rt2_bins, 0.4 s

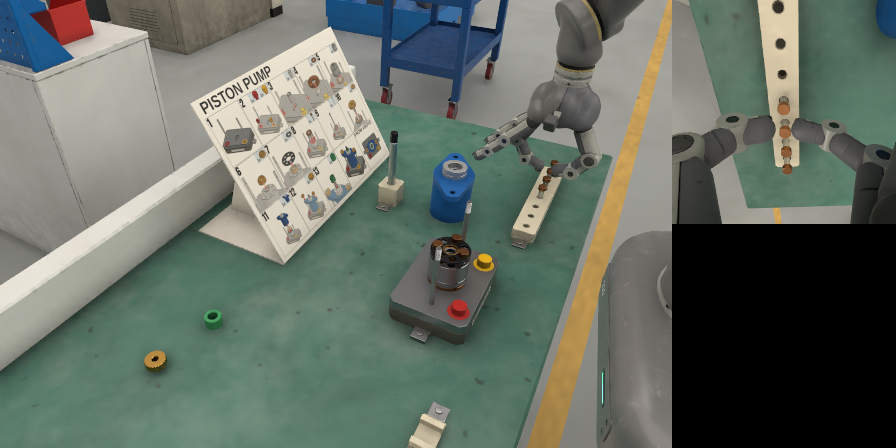R 225 -503 82, 0 0 -100, 97 -25 0, 14, tips 0 -20 158, 30 122 159, 0 17 160, -30 125 157. Base. Camera 270 418 609, 30 -73 -61, -93 -37 -1

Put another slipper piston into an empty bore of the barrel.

0 128 128 126 128 128 128 232 128 128 128 128 128 128 128 128 128 128 128 128 128 128 128
